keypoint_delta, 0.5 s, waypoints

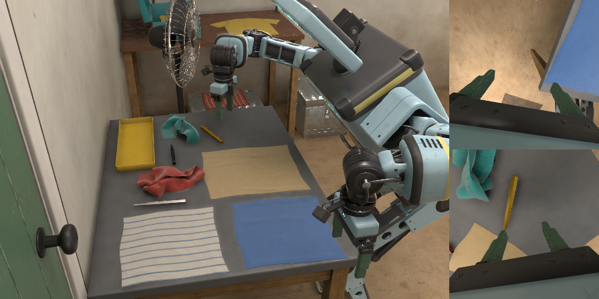R -13 698 1375, 1 100 1, 47 -1 88, 67. L 251 678 668, 0 100 0, -17 0 99, 110. Base. Camera 1554, -1 53 85, 100 2 0

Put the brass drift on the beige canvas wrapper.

R466523496489499529511500471 L500500500 B500500500
